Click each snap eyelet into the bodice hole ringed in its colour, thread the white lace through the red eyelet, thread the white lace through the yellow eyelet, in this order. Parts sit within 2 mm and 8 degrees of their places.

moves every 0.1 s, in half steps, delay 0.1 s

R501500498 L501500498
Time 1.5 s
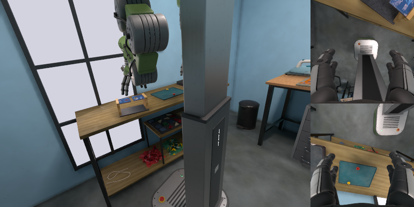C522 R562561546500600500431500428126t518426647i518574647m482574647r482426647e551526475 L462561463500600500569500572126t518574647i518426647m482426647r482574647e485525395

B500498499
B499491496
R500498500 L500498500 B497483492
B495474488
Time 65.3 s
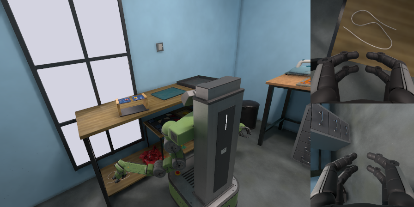C522 R709739558566572477425558468022t518481647i518519646m482519646r482481646e615714521 L388772493468589532570500571015t518516630i518485631m482485630r482515631e484723461

L453516529504462509500
L454516525505462507500
L456514524504462509500
L461514520504464509500
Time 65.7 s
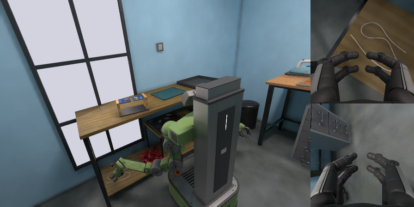C522 R709739558566572477425558468022t518481647i518519646m482519646r482481646e615714521 L376777501454586523545500589015t518516630i518485631m482485630r482515631e479723467

L465514519504464509500
L468514516502462509500
L470514514502462509500
L474512515502464509500
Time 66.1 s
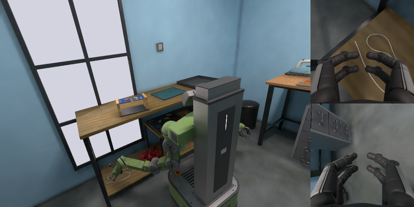C522 R709739558566572477425558468022t518481647i518519646m482519646r482481646e615714521 L368781504445583511520500598015t518516630i518485631m482485630r482515631e474723472

L479512514500466508500
L481510510501470506500
L486508507501478504500
L491504504501486504500
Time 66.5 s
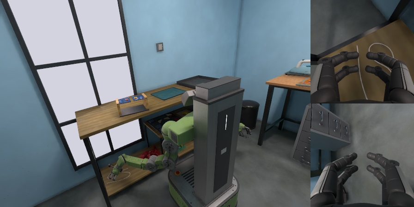C522 R709739558566572477425558468022t518481647i518519646m482519646r482481646e615714521 L364783507440580499498500600015t518516630i518485631m482485630r482515631e471721476

hold
L500498500500498502500
hold
hold
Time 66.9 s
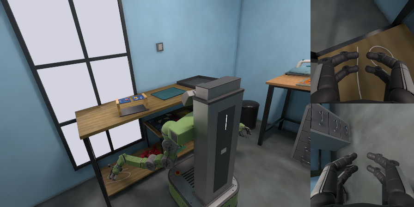C522 R709739558566572477425558468022t518481647i518519646m482519646r482481646e615714521 L363784507438579495491500600015t518516630i518485631m482485630r482515631e470721478

hold
L509508496500498498500
L518520492
L527530489500496500500
L529534490
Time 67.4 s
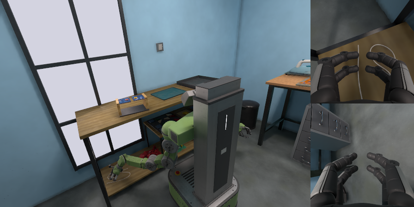C522 R709739558566572477425558468022t518481647i518519646m482519646r482481646e615714521 L365787506439579494490500599015t518516630i518485631m482485630r482515631e472723476

L522532492500496500500
L511526496
L504522499
L502520498
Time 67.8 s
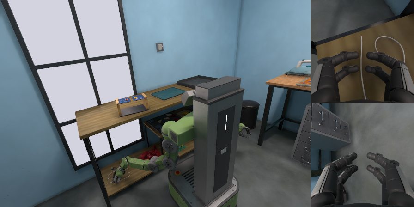C522 R709739558566572477425558468022t518481647i518519646m482519646r482481646e615714521 L369793505439579492487500599015t518516630i518485631m482485630r482515631e474725476

L500510500
hold
Lr500501501
hold
Lt500497500i500503500m500502501r500499501
L502506498t500495500i500505500m500504501r500496501
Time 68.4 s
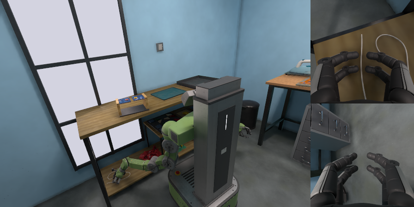C522 R710739558566572477425558468022t518481647i518519646m482519646r482481646e615714521 L369794505439579493488500599015t518516630i518485631m482485630r482515630e474725476

L502504498i500505500
Lt500496501i500505500m500504501r500496501
Lt500497501i500505500m500504501r500495501
Lt500497500i500505500m500505500r500495500
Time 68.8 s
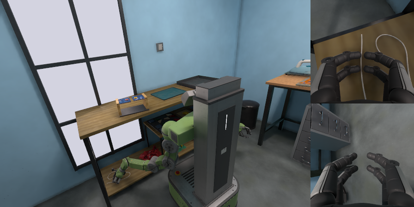C522 R710739558566572477425558468022t518481647i518519646m482519646r482481646e615714521 L369794505439579493488500599002t518509631i518492631m482489630r482510630e474725476

Lt500496500i500504500m500505500r500495500
Lt500496500i500503500m500505500r500496500
Lt500495500i500506500m500504501r500495501
Lt500495499i500506499m500505500r500495500
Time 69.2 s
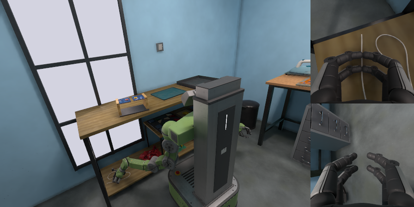C522 R710739558566572477425558468022t518481647i518519646m482519646r482481646e615714521 L369794505439579493488500599000t518507632i518494632m482493631r482506631e474725476

L500504498t500494499m500503500r500497500
L500494498t500496497i500506496m500504498r500496498
L500480498t500494495i500510493m500508495r500492495
L502458498t500492493i500514490m500512492r500488492
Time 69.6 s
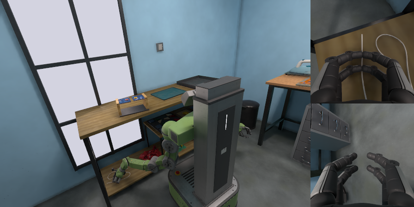C522 R709739558566572477425558468022t518481647i518519646m482519646r482481646e615714521 L370793505439579492488500599000t518506633i518494633m482493632r482506632e474725476

L511444498t500491494i500514491m500513492r500487492
L524430495500502500500t500491494i500514491
L535420491500504500500
L533430491499516496500
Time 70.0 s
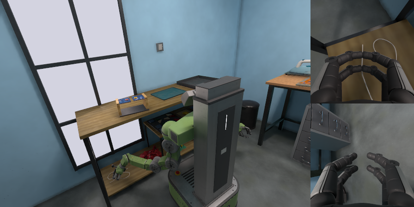C522 R709739558566572477425558468022t518481647i518519646m482519646r482481646e615714521 L374778503439579494489500599000t518505632i518495632m482493632r482505632e481724473

L524450493499528494500
L514470493499534494500
L508482491500536492500
L508488489500538492500
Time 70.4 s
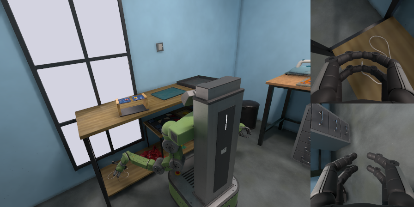C522 R709739558566572477425558468022t518481647i518519646m482519646r482481646e615714521 L378770502443582507513500599000t518505632i518495632m482493632r482505632e485723468

L513490488498538491500
L515488487497536493500
L519486486497536493500
L522488482498536491500
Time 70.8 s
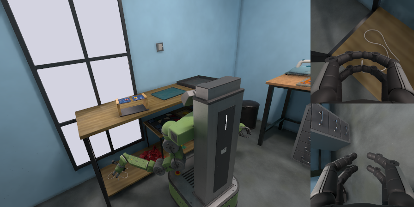C522 R709739558566572477425558468022t518481647i518519646m482519646r482481646e615714521 L382768500451585520540501592000t518505632i518495632m482493632r482505632e486723465

L525488479498538491500
L528486475497538493500
L529486469495536493500
L531482461495536493500
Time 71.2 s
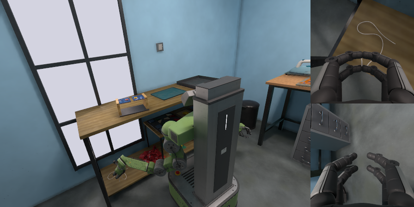C522 R709739558566572477425558468022t518481647i518519646m482519646r482481646e615714521 L387765496461587530561500579000t518505632i518495632m482493632r482505632e486722463

L533480450495536493500
L532472435495534495500
L529468422495530495500
L520462412497520495500
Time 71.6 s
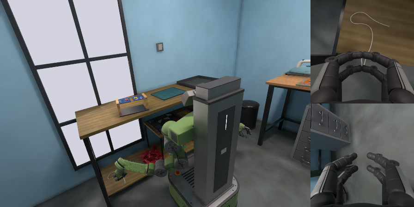C522 R709739558566572477425558468022t518481647i518519646m482519646r482481646e615714521 L395759482474590535581500558000t518505632i518495632m482493632r482505632e487718458

L512458402
L511456398
L513456399
L517456401
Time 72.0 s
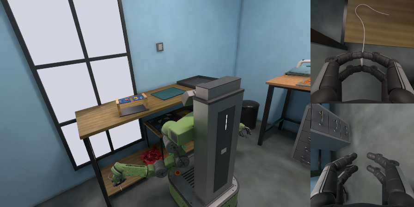C522 R709739558566572477425558468022t518481647i518519646m482519646r482481646e615714521 L398751463476590536583500555000t518505632i518495632m482493632r482505632e486715454

L523458403
L528456404
L534456405
L534460415
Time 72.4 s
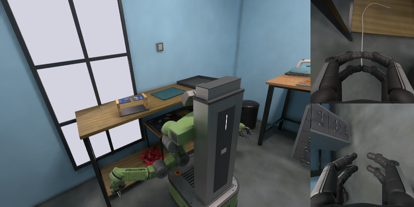C522 R709739558566572477425558468022t518481647i518519646m482519646r482481646e615714521 L405741440476590536583500555000t518505632i518495632m482493632r482505632e486707446

L532466427
L526474446
L518482465
L508492483
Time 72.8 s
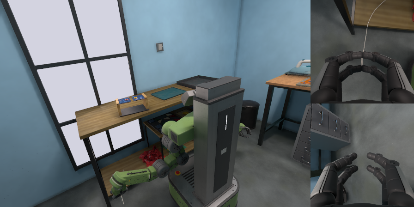C522 R709739558566572477425558468022t518481647i518519646m482519646r482481646e615714521 L410735427476590536583500556000t518505632i518495632m482493632r482505632e487702443

L501498494
hold
hold
hold
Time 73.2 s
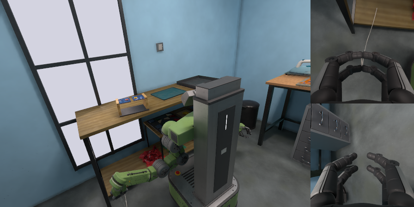C522 R709739558566572477425558468022t518481647i518519646m482519646r482481646e615714521 L410735427477591536583499556000t518505632i518495632m482493632r482505632e487702442

hold
hold
hold
hold
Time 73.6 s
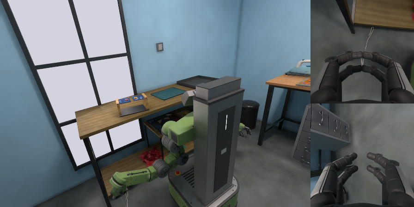C522 R709739558566572477425558468022t518481647i518519646m482519646r482481646e615714521 L410735427477591535583499556000t518505632i518495632m482493632r482505632e487702442

hold
hold
hold
hold
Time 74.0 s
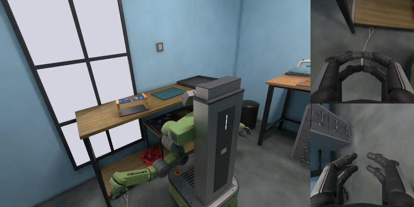C522 R709739558566572477425558468022t518481647i518519646m482519646r482481646e615714521 L410735427477591535583499556000t518505632i518495632m482493632r482505632e487702442

hold
hold
hold
hold
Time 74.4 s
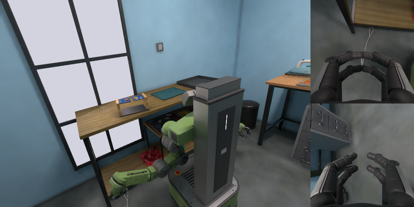C522 R709739558566572477425558468022t518481647i518519646m482519646r482481646e615714521 L410735427477591535583499556000t518505632i518495632m482493632r482505632e487702442

hold
hold
hold
hold
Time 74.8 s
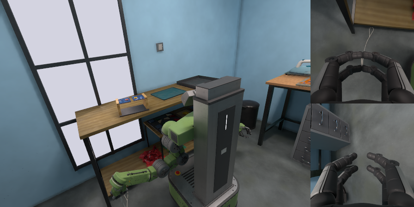C522 R709739558566572477425558468022t518481647i518519646m482519646r482481646e615714521 L410735427477591535583499556000t518505632i518495632m482493632r482505632e487702442

hold
hold
hold
hold
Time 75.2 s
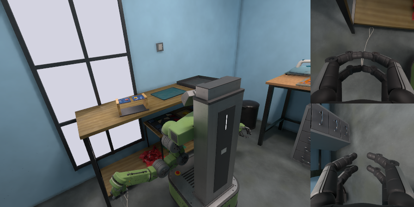C522 R709739558566572477425558468022t518481647i518519646m482519646r482481646e615714521 L410735427477591535583499556000t518505632i518495632m482493632r482505632e487702442

L502498500
R500494500 L502494500
R500486500e500486500 L500486500e500486500
R500476500e500474500 L498476500e500476500
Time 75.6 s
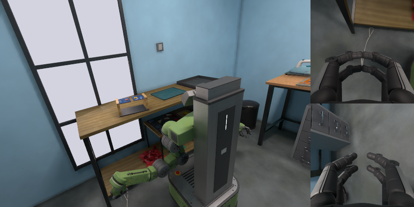C522 R709738558566572477425558468022t518481647i518519646m482519646r482481646e615712521 L411733427477591535583499556000t518505632i518495632m482493632r482505632e487701442

R500468500e500466500 L500468500e500468500
R500462500e500464500 L500462500e500464500
R500454500e502460500 L500454500e500456500
R500450500e502456500 L500448500e500452500
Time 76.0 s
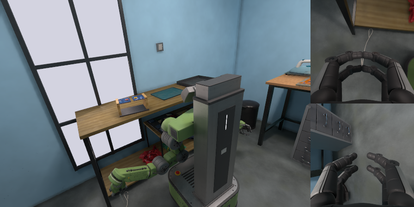C522 R709729558566572477425558468022t518481647i518519646m482519646r482481646e615704521 L410725427477591535583500556000t518505632i518495632m482493632r482505632e487692442

R502452500e500454500 L500452500e500454500
R502454498e500454500 L500454500e500456500
R500456498e500456500 L500458500e500456500
R500458500e500458500 L500458498e502456500
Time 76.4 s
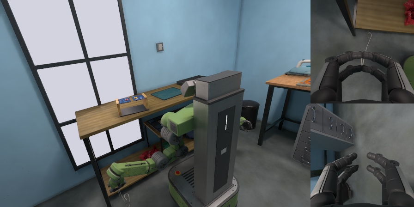C522 R710719558566572477425558468022t518481647i518519646m482519646r482481646e615694521 L410714427477591535583500556000t518505632i518495632m482493632r482505632e487682442

R500460500e500458500 L502458500e502458500
R500456500e500456500 L500456500e500458500
R500456500e500456500 L500456500e500458500
R500458500e500458500 L500458500e500458500
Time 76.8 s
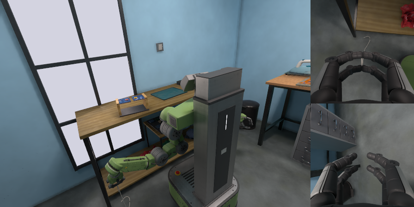C522 R710709558566572477425558468022t518481647i518519646m482519646r482481646e615685521 L410705427477591535583500556000t518505632i518495632m482493632r482505632e487673442

R500458500e500458500 L500458500e500458500
R500460500e500458500 L500458500e500458500
R500458500e500458500 L500458500e500458500
R500460500e500458500 L500460500e500460500
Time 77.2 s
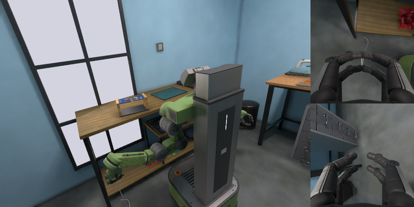C522 R710701558566572477425558468022t518481647i518519646m482519646r482481646e615678521 L410697427477591535583499556000t518505632i518495632m482493632r482505632e487666442

R500458500e500460500 L500458498e500460500
R500460500e500462500 L500460498e500460500
R500460500e500460500 L500460500e500460500
R500460500e500460500 L500458500e500460500
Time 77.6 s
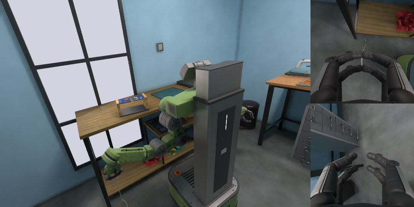C522 R710692558566572477425558468022t518481647i518519646m482519646r482481646e615669521 L410688427477591535583499556000t518505632i518495632m482493632r482505632e487657442

R500462500e500462500 L500462500e502462500
R500462498e500462500 L500464500e502462500
R500460498e500460500 L500460500e502460500
R500460500e500458500 L500458500e500460500
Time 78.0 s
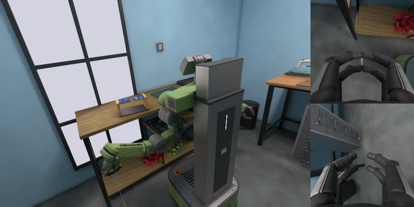C522 R709684558566572477425558468022t518481647i518519646m482519646r482481646e615661521 L410680427477591535583499556000t518505632i518495632m482493632r482505632e487648442

R500460500e500458500 L500460500e500460500
R500458500e500458500 L500458500e500458500
R500460500e500460500 L502458500e502460500
R500466500e500462500 L502464500e502464500
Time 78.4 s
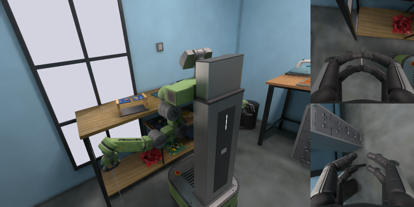C522 R709674558566572477425558468022t518481647i518519646m482519646r482481646e615649521 L410669427477591535583500556000t518505632i518495632m482493632r482505632e487637442

R500474500e498466500 L500474498e502470500
R500482500e500478500 L500484498e500480500
Re500492500 L500492500e502490502
Le502496500
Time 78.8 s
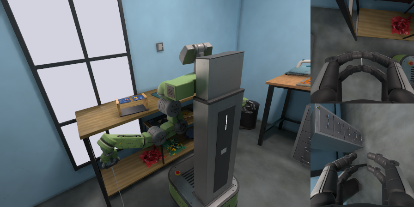C522 R709670558566572477425558468022t518481647i518519646m482519646r482481646e615645521 L411666427477591535583499556000t518505632i518495632m482493632r482505632e487633442

hold
hold
hold
hold
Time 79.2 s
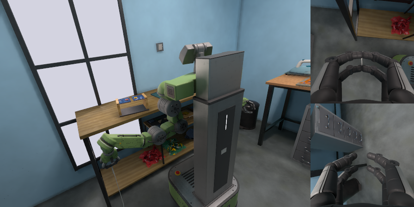C522 R709670558566572477425558468022t518481647i518519646m482519646r482481646e615645521 L411666427477591535583499556000t518505632i518495632m482493632r482505632e488632443

hold
hold
R500494498e500494500 L500494500e498498500
R500486498e500486500 L500486500e498490500
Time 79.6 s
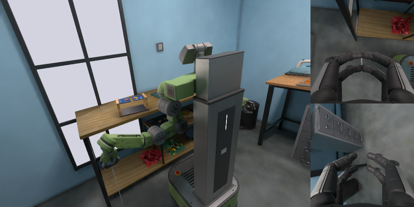C522 R709670558566572477425558468022t518481647i518519646m482519646r482481646e615644521 L411665427477591535583499556000t518505632i518495632m482493632r482505632e487632442

R500478500e500478500 L500478498e500478500
R500472500e500472500 L500470498e500470500
R502462500e502468500 L500462500e500466500
R502456500e502464502 L500458500e500462500
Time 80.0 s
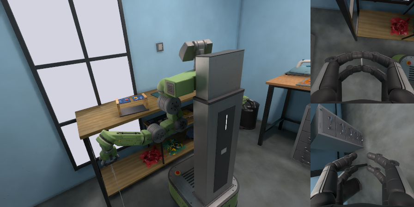C522 R710663558566572477425558468022t518481647i518519646m482519646r482481646e615638521 L410659427477591535583500556000t518505632i518495632m482493632r482505632e487626442

R500458500e500462500 L500458500e500460500
R500460500e500460500 L500458500e500460500
R500462500e500462500 L500462500e500462500
R500462500e500462500 L500462500e500462500
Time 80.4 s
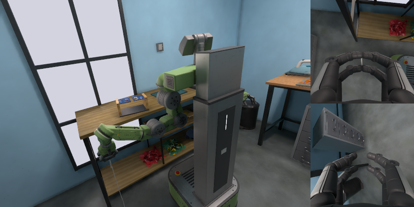C522 R710655558566572477425558468022t518481647i518519646m482519646r482481646e615632521 L410651427477591535583500556000t518505632i518495632m482493632r482505632e487620442

R500460498e500462500 L500460500e500462500
R500462498e500462500 L500462500e500462500
R500464500e500462500 L500464500e502462500
R500462500e500460500 L500460500e502460500
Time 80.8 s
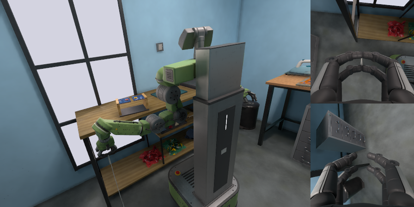C522 R709646558566572477425558468022t518481647i518519646m482519646r482481646e615621521 L410641427477591535583499556000t518505632i518495632m482493632r482505632e487609442

R500456500e500458500 L500456498e500458500
R500458500e500458500 L500458498e500460500
R500462500e500460500 L502462500e502462500
R500462500e500462500 L502462500e502462500
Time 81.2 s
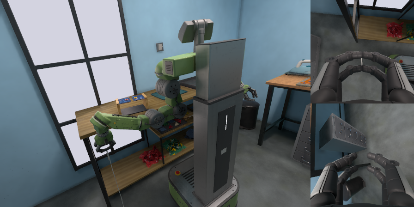C522 R709638558566572477425558468022t518481647i518519646m482519646r482481646e615615521 L410633427477591535583500556000t518505632i518495632m482493632r482505632e487602442

R500458500e500460500 L500458500e500460500
R500458500e500460500 L500458500e500458500
R500458500e500458500 L500458500e500458500
R502458498e500456500 L500458500e500458500
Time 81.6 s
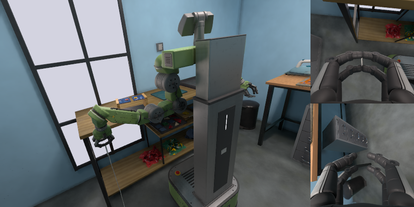C522 R709628558566572477425558468022t518481647i518519646m482519646r482481646e615604521 L411623427477591535583499556000t518505632i518495632m482493632r482505632e487591442

R502456498e500456500 L500456500e500456500
R500458500e500458500 L500456500e500456500
R500460500e500458500 L500458498e500458500
R500458500e500458500 L500458498e500458500
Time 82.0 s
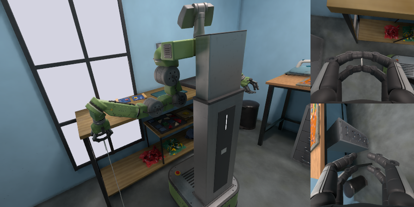C522 R710619558566572477425558468022t518481647i518519646m482519646r482481646e615594521 L410614427477591535583499556000t518505632i518495632m482493632r482505632e487582442

R500456500e500458500 L500458500e500458500
R500458500e500458500 L500458500e500458500
R500458500e500458500 L500458500e500460500
R500458498e500460500 L500458500e500460500
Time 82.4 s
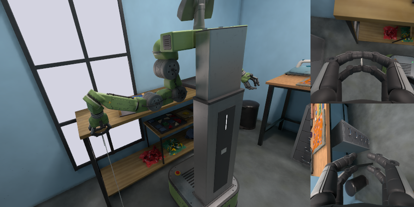C522 R710609558566572477425558468022t518481647i518519646m482519646r482481646e615585521 L410605427477591535583499556000t518505632i518495632m482493632r482505632e487573442

R500460498e500460500 L500460500e500460500
R500466500e500462500 L500464500e502462500
R500474500e498466500 L502472498e502470500
R500482500e498476500 L502482498e502480500
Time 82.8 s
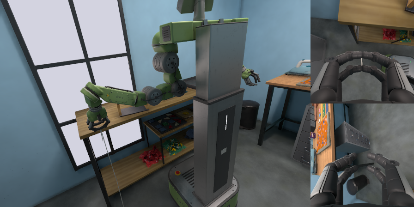C522 R709602558566572477425558468022t518481647i518519646m482519646r482481646e615577521 L410597427477591535583499556000t518505632i518495632m482493632r482505632e487565442

R500490500e500488500 L500490500e502488502
R500496500
hold
hold
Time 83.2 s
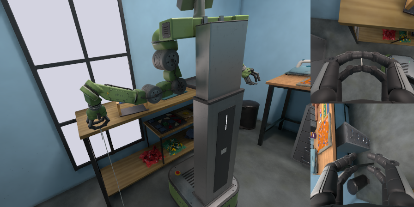C522 R709601558566572477425558468022t518481647i518519646m482519646r482481646e615575521 L410596427477591535583499556000t518505632i518495632m482493632r482505632e487563442

hold
hold
hold
hold
